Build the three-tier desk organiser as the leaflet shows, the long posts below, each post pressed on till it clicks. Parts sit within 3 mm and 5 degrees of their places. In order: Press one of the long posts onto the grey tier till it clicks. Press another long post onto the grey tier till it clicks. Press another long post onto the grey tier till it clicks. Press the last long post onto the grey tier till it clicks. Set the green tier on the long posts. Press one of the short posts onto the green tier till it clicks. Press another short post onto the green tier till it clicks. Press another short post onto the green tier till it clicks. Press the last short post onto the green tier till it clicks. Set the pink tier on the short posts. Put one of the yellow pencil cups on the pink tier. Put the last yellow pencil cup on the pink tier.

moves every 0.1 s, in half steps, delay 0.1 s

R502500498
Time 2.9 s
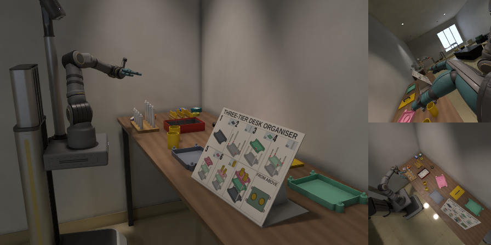C515 R438558724594514468471483406081t513490603i518589604m503590605e367538696

E490494
E464479
E431459
E404443
E396438
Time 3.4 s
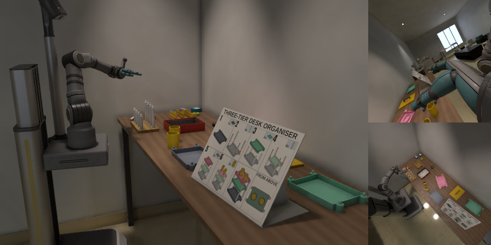C515 R438558724594514468471483406081t513490603i518589604m503590605e367538696

E410447
E442465
hold
hold
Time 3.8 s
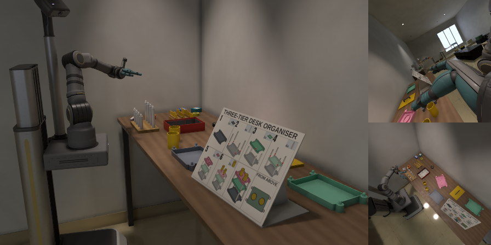C515 R438558724594514468471483406081t513490603i518589604m503590605e367538696

hold
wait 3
R501498497
R501490497e500490500
R501476497e500478500
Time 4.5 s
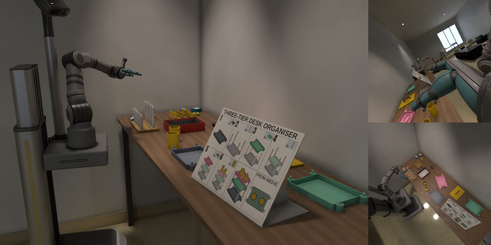C515 R438558724594514468471483406081t513490603i518589604m503590605e367537696

R503460497e500460500
R504444498e501448497
R504432498e503442497
R502434499e501442497
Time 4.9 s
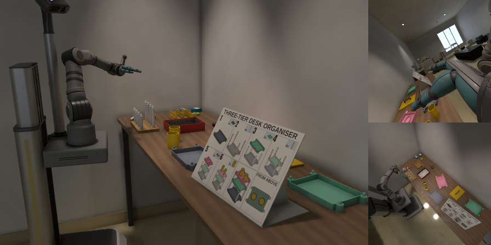C515 R438551724594514468471483406081t513490603i518589604m503590605e367530696

R501438497e501442497
R501440497e499442498
R503442497e500442500
R503440497e500442500
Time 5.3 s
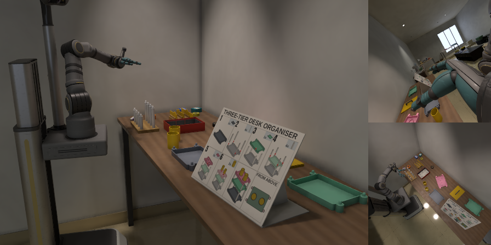C515 R438541724594514468471483406081t513490603i518589604m503590605e367521695

R504442498e500442500
R502442499e500442500
R502442499e500442500
R501448497e499444503
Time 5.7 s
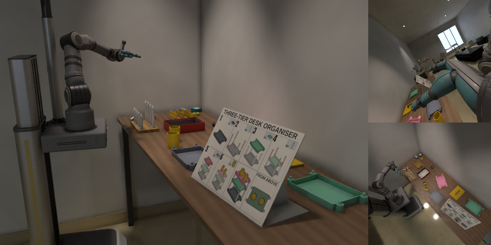C515 R438532724594514468471483406081t513490603i518589604m503590605e367512696

R503460497e497450503
hold
hold
hold
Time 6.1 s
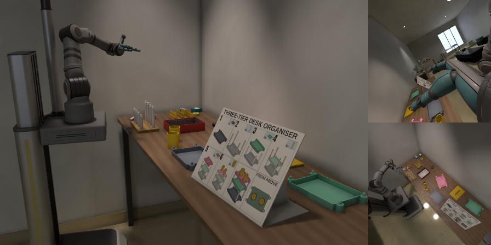C515 R438526724594514468471483406081t513490603i518589604m503590605e367506696

hold
E503500
E520501
E550502
E585502
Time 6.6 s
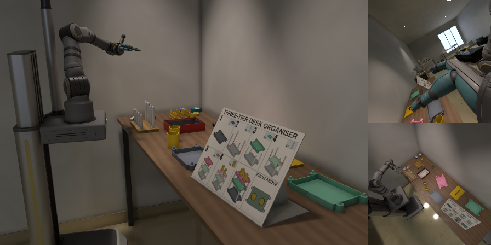C515 R438526724594514468471483406081t513490603i518589604m503590605e367506696

E613503
E624503
E615503
E588502
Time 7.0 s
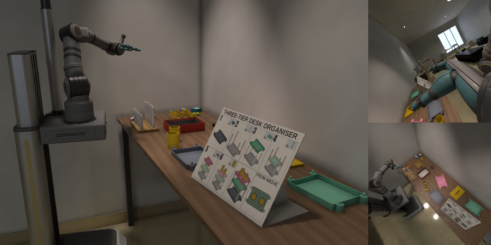C515 R438526724594514468471483406081t513490603i518589604m503590605e367506696

hold
hold
hold
hold
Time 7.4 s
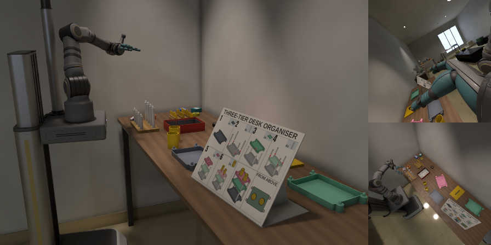C515 R438526724594514468471483406081t513490603i518589604m503590605e367506696

hold
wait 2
R508522509494494505500t500504501i500496501m500496500e486508512
R516544517488486511500t500510501i500490501m500490500e481514521
R521566527482478518500t500511501i500488501m500488500e480516525
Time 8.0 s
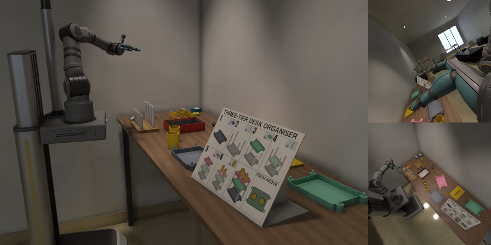C515 R438527724594515469472481406081t513492604i518586605m503588605e366507698

R524574530479472523500t500513500i500488500m500488500e486514519
R525572528474468526500t500511500i500489500m500488500
R524564526473466527500t500511500i500489500m500488500
R520556523472466529500t500512500i500489500m500488500
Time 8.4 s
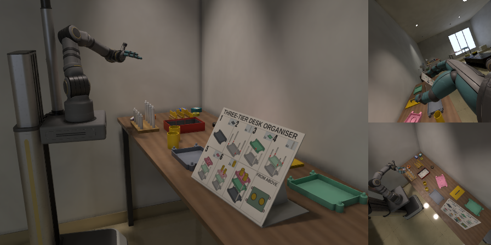C515 R442539730596522481489467406053t513506605i518571606m503572605e364509700

R519550520472466531500t500508500i500497500m500499500
R518544518472466531500t502526494i500485497m500493498
R516540515472466531500t500501500i500497500m500497500
R516538515474468532500t501509498i500491498m500494499
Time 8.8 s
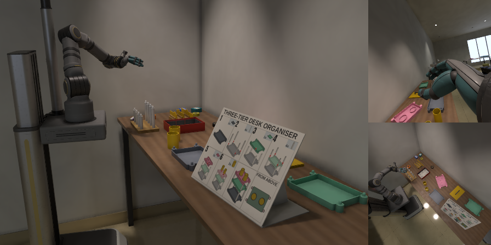C515 R445547734593536494512453412024t513525603i518559605m503564605e365507697

R516536515474468532500t499491502i500504501m500499501
R516534515473468534500
R517532513473470534500i500505501
R515532513475470534500
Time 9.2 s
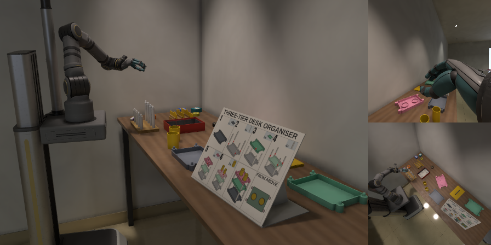C515 R447554737586552503536445424029t513519604i518560605m503561605e368504693

R515532513475470534500
R515532513476470537500
R517532511476470537500
R517532511478470537500
